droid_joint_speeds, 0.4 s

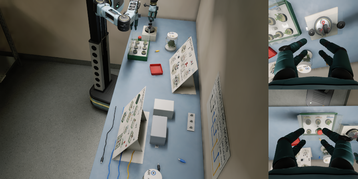R joints 85 29 -87 134 86 -93 0, 277 -43 291, 1 1 -100, -26 97 0, 44, tips 19 -30 131, 19 31 131, -19 30 131, -19 -30 131. L joints 107 72 -120 135 84 -76 -27, 342 239 242, 0 0 -100, 0 100 0, 32, tips 18 24 131, 19 -24 131, -19 -24 131, -19 24 131. Torso joints 880. Base. Camera 990 -1766 1425, -26 65 -71, 92 39 2

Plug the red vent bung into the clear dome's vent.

[0.00, 0.00, 0.00, 0.00, 0.00, 0.00, 0.00, 0.61, 0.000, 0.000, 0.000, 0.000, 0.000, 0.000, 0.000, 0.000, 0.000, 0.000, 0.000, 0.000, 0.00, 0.00, 0.00, 0.00, 0.00, 0.00, 0.00, 0.71, 0.000, 0.000, 0.000, 0.000, 0.000, 0.000, 0.000, 0.000, 0.000, 0.000, 0.000, 0.000, 0.000, 0.000, 0.000, 0.000]
